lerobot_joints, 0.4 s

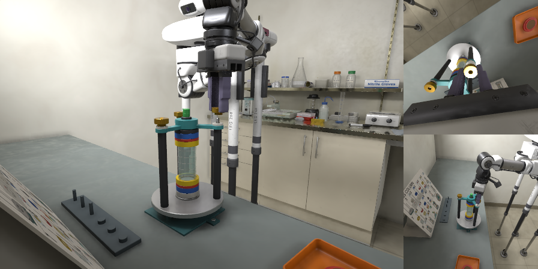R joints -84 109 87 71 72 98 -149, 649 440 258, 1 -1 -100, 33 94 0, 26. Torso joints 677. Base. Camera 1073 735 302, -76 -62 -20, -63 78 0
{"j1.pos": -84.4, "j2.pos": 109.2, "j3.pos": 87.5, "j4.pos": 70.6, "j5.pos": 72.1, "j6.pos": 98.3, "j7.pos": -148.9, "grip.pos": 24, "t1.pos": 677.3, "forward.pos": 0.0, "left.pos": 0.0, "turn_left.pos": 0.0}

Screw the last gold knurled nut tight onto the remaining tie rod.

{"j1.pos": -84.7, "j2.pos": 108.9, "j3.pos": 88.3, "j4.pos": 71.6, "j5.pos": 72.1, "j6.pos": 97.1, "j7.pos": -154.3, "grip.pos": 17, "t1.pos": 677.3, "forward.pos": 0.0, "left.pos": 0.0, "turn_left.pos": 0.0}
